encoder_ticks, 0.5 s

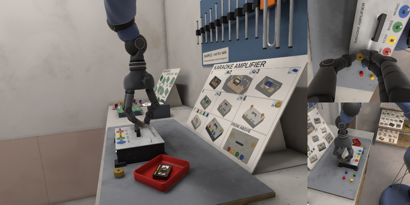R joints 127 18 -116 110 -66 28 6, 683 10 85, 0 0 -100, -99 11 0, 12, tips 0 -17 176, 15 16 177, -15 18 178. Torso joints 450. Base. Camera 419 -614 252, 45 88 -16, 88 -46 -7
3493,2251,732,3296,1299,2370,2117,12,0,-17,176,15,16,177,-15,18,178,450,0,0,2048

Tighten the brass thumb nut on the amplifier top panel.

3465,2264,771,3293,1257,2356,2706,0,0,-12,174,15,12,176,-15,11,175,450,0,0,2048
